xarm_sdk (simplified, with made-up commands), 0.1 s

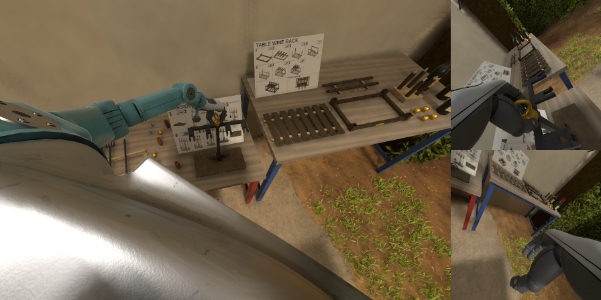R 100 -419 931, -1 0 -100, 100 -1 -1, 50, tips 15 14 125, 21 80 125, 4 79 125. L 498 356 989, 1 -2 -100, -88 47 -2, 20, tips 17 -29 124, 21 -65 125, 4 -63 125. Base. Head 33 59. Camera 71 37 1619, 44 28 -85, 54 -84 0
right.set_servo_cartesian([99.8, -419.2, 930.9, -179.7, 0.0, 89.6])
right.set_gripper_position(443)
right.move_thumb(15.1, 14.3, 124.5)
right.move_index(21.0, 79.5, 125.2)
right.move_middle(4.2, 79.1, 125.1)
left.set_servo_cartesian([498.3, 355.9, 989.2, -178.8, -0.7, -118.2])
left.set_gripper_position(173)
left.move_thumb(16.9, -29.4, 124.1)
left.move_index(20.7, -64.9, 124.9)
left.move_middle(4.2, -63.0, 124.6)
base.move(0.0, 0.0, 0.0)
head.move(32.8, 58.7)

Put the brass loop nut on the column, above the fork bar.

right.set_servo_cartesian([100.0, -419.0, 931.0, -179.7, 0.0, 89.5])
right.set_gripper_position(446)
right.move_thumb(15.2, 14.1, 124.5)
right.move_index(21.0, 79.9, 125.6)
right.move_middle(4.2, 79.5, 125.2)
left.set_servo_cartesian([498.2, 355.5, 988.1, -178.6, -0.9, -120.3])
left.set_gripper_position(178)
left.move_thumb(15.8, -28.9, 124.1)
left.move_index(20.8, -65.9, 124.8)
left.move_middle(4.2, -64.5, 124.6)
base.move(0.1, 0.3, 0.0)
